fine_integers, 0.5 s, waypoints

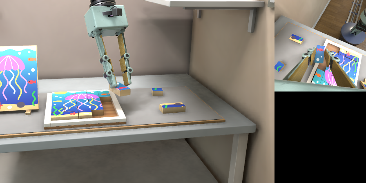R 748 -416 860, -45 -15 -88, -31 95 -1, 38. Base. Camera -298 -250 1164, 93 -20 -31, -20 -98 2
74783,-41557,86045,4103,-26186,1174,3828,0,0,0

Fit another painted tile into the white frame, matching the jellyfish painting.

76887,-37832,83423,58,-26445,28,2881,47,-1,1
